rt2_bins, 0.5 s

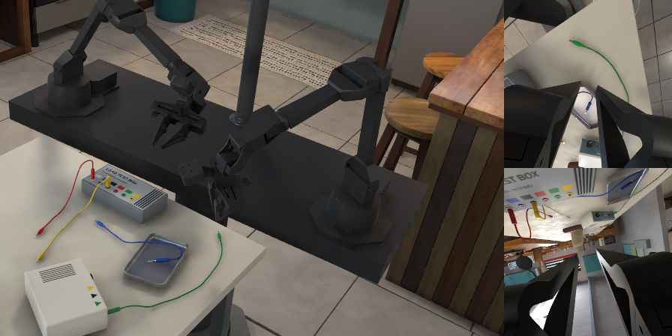R 282 15 170, 95 5 -30, -5 100 -1, 24. L 373 240 115, 1 -17 -99, 68 72 -12, 20. Camera 1411 761 1010, -77 -33 -55, -47 87 13

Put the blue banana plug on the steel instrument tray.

1 128 128 128 128 128 128 164 128 128 128 128 128 128 179
